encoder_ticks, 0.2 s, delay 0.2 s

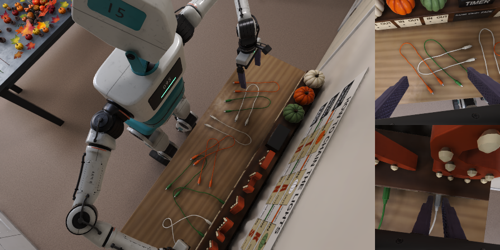R joints 93 70 -117 77 94 -52 11, 519 -518 38, 26 -1 -97, -5 -100 0, 20. L joints 137 79 -126 136 91 -83 55, 368 309 218, 26 0 -97, 0 -100 0, 128. Torso joints 383. Base. Camera 482 -269 1123, -24 23 -94, 84 53 -9
3107,2839,715,2929,3115,1458,2170,20,3608,2945,617,3592,3086,1106,2670,128,383,0,0,2048

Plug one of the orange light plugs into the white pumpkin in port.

3114,2846,716,2938,3112,1449,2172,26,3604,2940,618,3595,3086,1113,2666,128,383,0,0,2048
